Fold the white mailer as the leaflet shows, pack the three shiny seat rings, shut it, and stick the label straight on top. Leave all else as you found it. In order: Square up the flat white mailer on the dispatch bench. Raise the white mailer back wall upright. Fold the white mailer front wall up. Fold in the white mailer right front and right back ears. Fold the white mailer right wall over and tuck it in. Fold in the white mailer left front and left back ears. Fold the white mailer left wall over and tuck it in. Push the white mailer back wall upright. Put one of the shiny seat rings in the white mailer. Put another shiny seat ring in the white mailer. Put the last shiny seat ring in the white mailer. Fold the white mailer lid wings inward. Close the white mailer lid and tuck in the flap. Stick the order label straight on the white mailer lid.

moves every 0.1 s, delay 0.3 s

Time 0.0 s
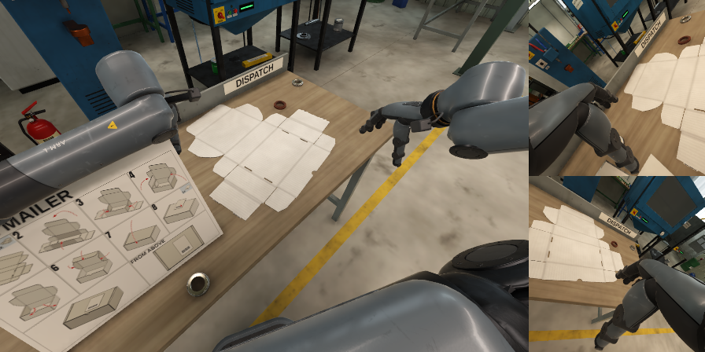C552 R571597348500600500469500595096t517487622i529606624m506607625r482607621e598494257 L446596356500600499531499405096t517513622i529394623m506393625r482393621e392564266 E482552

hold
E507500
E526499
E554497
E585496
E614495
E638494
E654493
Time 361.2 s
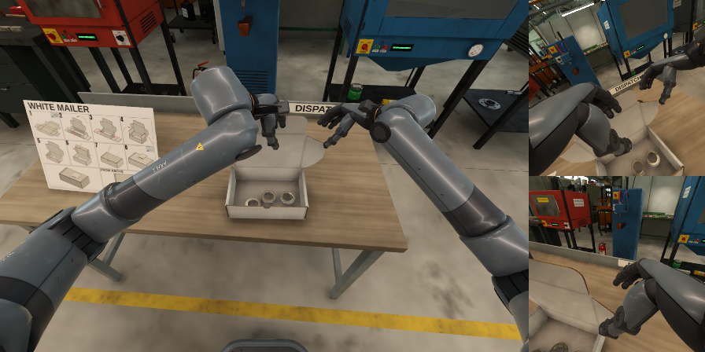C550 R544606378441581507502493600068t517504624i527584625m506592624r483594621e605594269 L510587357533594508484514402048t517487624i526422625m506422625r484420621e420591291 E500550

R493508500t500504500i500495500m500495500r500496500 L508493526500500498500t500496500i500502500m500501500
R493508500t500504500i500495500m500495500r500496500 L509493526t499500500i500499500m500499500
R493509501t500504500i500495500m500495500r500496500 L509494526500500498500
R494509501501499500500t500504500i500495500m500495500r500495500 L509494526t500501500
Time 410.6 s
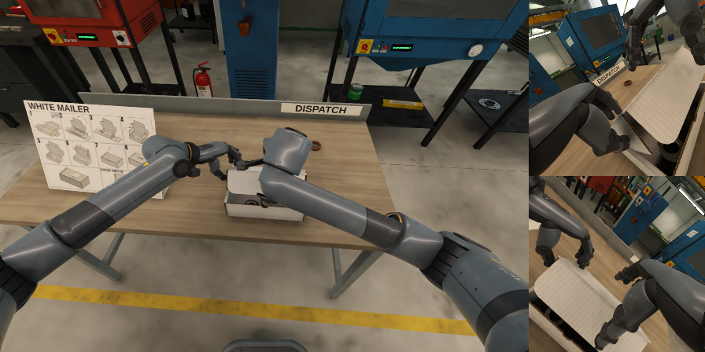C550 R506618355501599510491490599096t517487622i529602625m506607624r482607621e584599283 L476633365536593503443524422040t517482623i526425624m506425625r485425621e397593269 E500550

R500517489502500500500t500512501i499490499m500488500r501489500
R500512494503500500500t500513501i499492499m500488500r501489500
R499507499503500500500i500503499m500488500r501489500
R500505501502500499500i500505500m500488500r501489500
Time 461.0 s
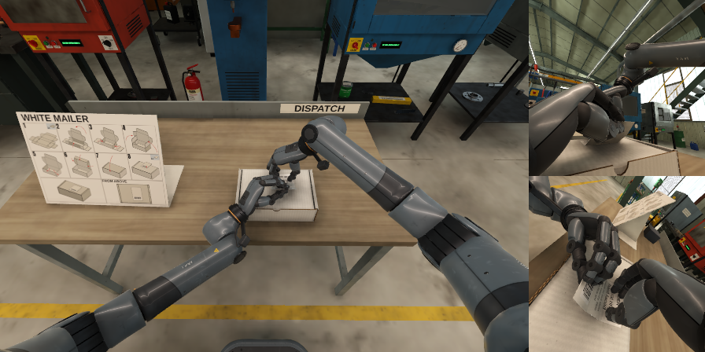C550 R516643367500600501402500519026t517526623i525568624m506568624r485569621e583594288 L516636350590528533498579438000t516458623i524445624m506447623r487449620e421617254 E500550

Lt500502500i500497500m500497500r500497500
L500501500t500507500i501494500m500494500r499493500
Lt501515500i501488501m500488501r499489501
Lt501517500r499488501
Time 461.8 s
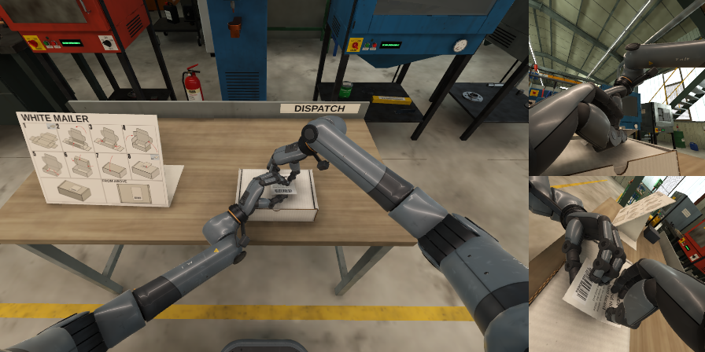C550 R516643367500600501402500518026t517525624i525568624m506568624r485569621e583594288 L516636349590528533499579438025t515475623i525432625m506434625r486435621e421617254 E500550

Lt503500500
Lt504498501
Rm500501501 Lt504497501
Lt503496501
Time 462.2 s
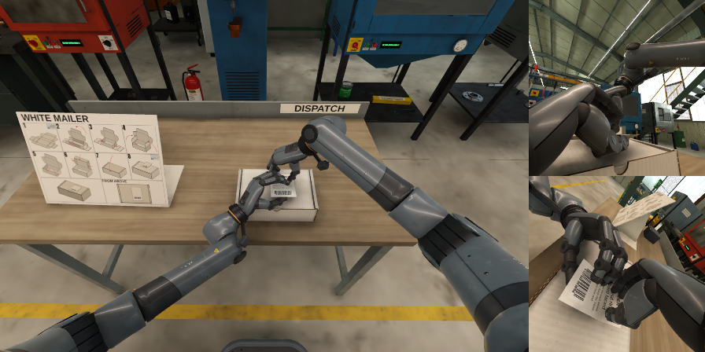C550 R516643367500600501402500518026t517525624i525568624m506568624r485569621e583594288 L516636350590528534499579438032t515481622i525432625m506432625r486432621e421617254 E500550

Rt500501500
Lt502497501
R501502499
R501496498499499500500 Lt501498501
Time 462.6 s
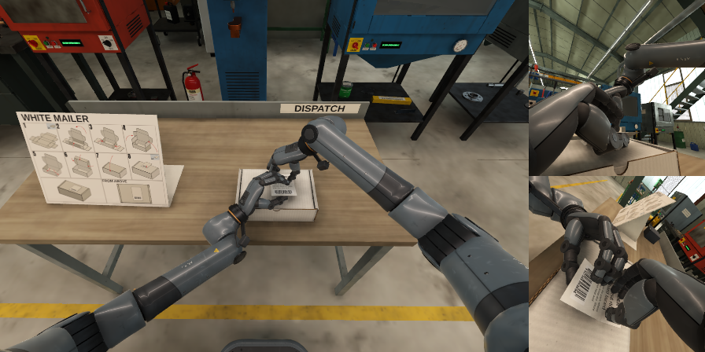C550 R516643367500600501402500518026t517525624i525568624m506568624r485569621e583594288 L516636349590528533499579438028t518477623i525432625m506432625r486432621e421617254 E500550

R501494498
Lt500499500
R500502499m500500499 Lt499499499
R500507498
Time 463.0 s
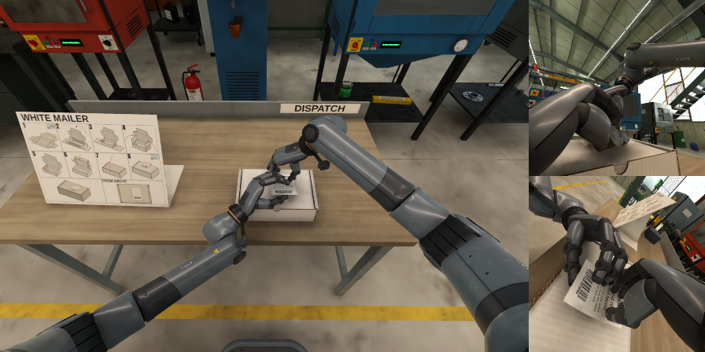C550 R516642366500600500402500518026t517526624i525568624m506568625r485569621e584594288 L516636349590528533499578438026t519475624i525432625m506432625r486432621e421617253 E500550

R500507498 L500500499t498500499
L500498498
Rt500499500 L500497496
L500496494
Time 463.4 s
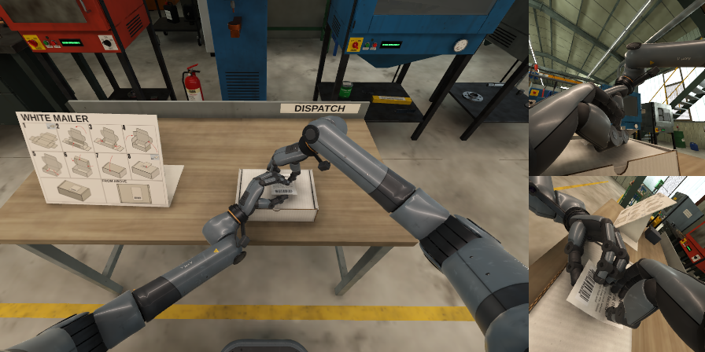C550 R516642366500600500402500518026t517526623i525568624m506568624r485569621e584594288 L516636349590528533499578438025t518474624i525432625m506432625r486432621e421617253 E500550

L499496491
R500503500 L499496490
R500503500 L499498492
L500499497
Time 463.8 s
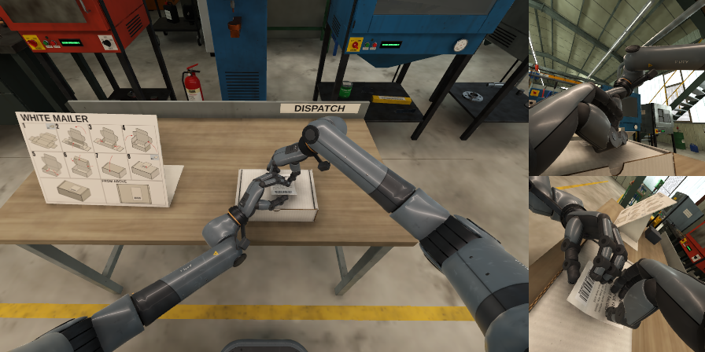C550 R516643366500600500402500518026t517526623i525568624m506568624r485569621e584594288 L516635347590527533500579438025t517474623i525432625m506432625r486432621e421617252 E500550

R501503500
Rm500500501 L501500501
Rt500499501
hold
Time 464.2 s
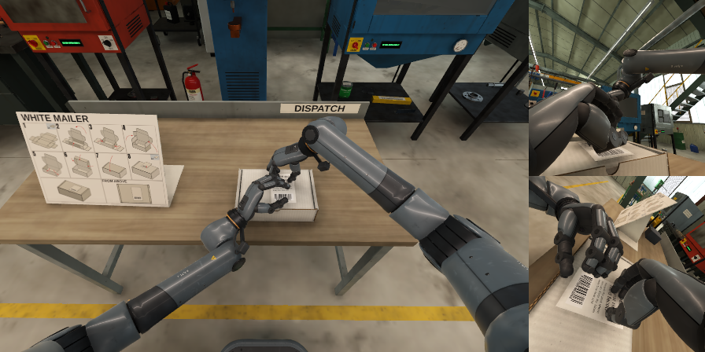C550 R516643366500600500402500517026t517525623i525568624m506568624r485569621e584594288 L515634344590527534500579438025t517474623i525432625m506432625r486432621e420617249 E500550

L499499496t500504501i500497500m500496500r500496500
L494492481t500510501i501491500m500491500r499491500
R501503502 L487485468500499501500t500515500i501486500m500486500r499489500
R501503506t500499500 L477483468500498502500t500514500i501486500m500486500r499488500
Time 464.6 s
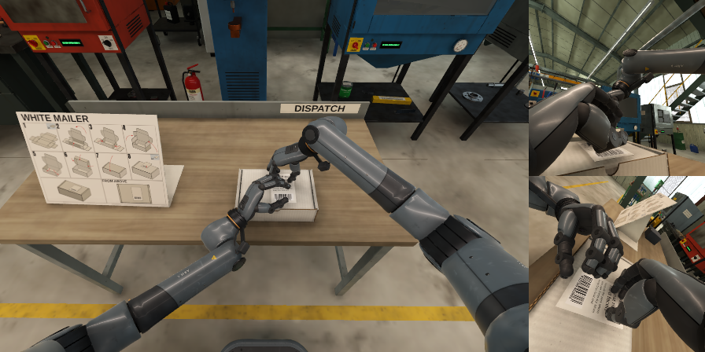C550 R516643366500600500402500517026t517525624i525568624m506568625r485569621e584594288 L516634344590527533500579438026t517474623i525432625m506432625r485431621e420618248 E500550

R501503508 L470485478500496503500r499490500
L467489491500493505500
R500503499 L468492502501490507500r500497500
R501504490m500502500 L470493508501487510500
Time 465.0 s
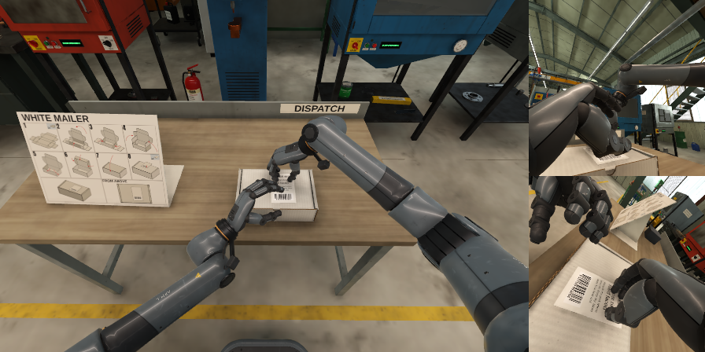C550 R516642368500600500402500518026t518525624i525568624m506567625r485569621e583594289 L508628333589529536499579438054t517489624i527418625m506417625r484419621e414616237 E500550

R501504483 L471494510501485511500
R501504477m500502501 L470494510501484511500
R501504475 L470494510501485511500
R500504476t501500499m500499500 L470494511501485511500
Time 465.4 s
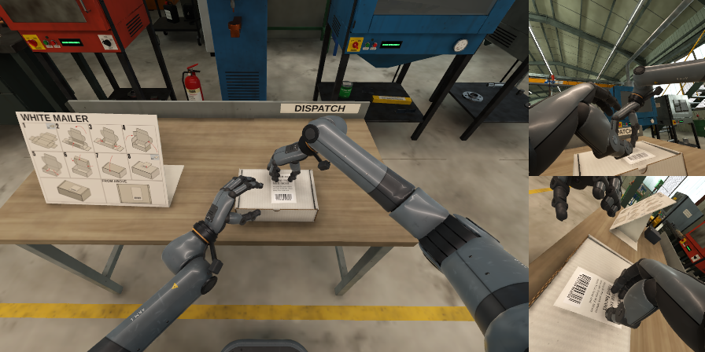C550 R516643365500600500402500518026t516525624i525568624m506568624r485569621e584594288 L494625334578539550500579439060t516491624i527415625m506415625r484415621e412614222 E500550

R500504477 L470494511501485511500
R500504478e513503487 L471495511501484511500
R500503481t501500500 L471495511501484511500
R501504488t501502500i500499500 L471494511501485511500
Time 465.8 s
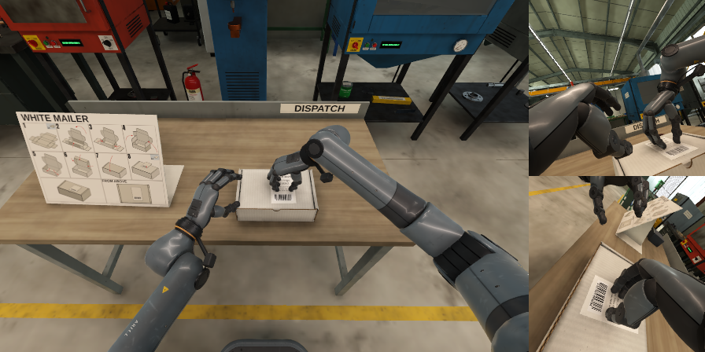C550 R516643356500600501402500518026t516525623i525568624m506568624r485569621e589597282 L481622339558549566500580440060t516491624i527415625m506415625r484415621e422617211 E500550

Rt501506500i500497500m500499500 L471495511501485511500
R500495499t501507499i500496499m500498500 L471495512501485511500
R500488499 L474496511500486510500
R500489500t500496501i500502501m500502501 L485497506500491506500e520500504
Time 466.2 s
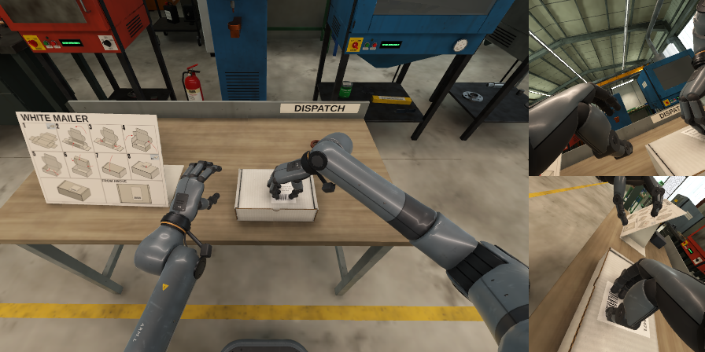C550 R516643350500600501402499518025t517526623i525568624m506567624r485569621e593598277 L467620344533555577500581442060t516491624i527415625m506415625r484415621e438618207 E500550

R500495500 Le502500502
Rt499494501i500503501m500502500
Le494501501
hold
